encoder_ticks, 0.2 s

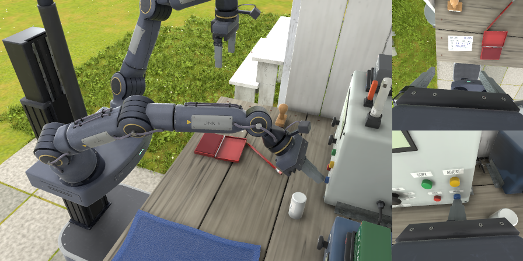R joints -18 68 -2 28 -38 42 27, 833 -56 956, 79 1 -62, 1 -100 0, 0. L joints -19 24 1 51 -21 111 13, 476 200 1133, 0 0 -100, 0 -100 0, 110. Torso joints 390. Camera 800 -720 1580, -34 71 -61, 91 41 -3
1843,2819,2024,2367,1615,2521,2355,0,1836,2318,2063,2632,1812,3309,2200,110,390

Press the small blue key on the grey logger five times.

1812,2705,1999,2565,1558,2461,2455,40,1835,2314,2063,2636,1812,3308,2202,110,390
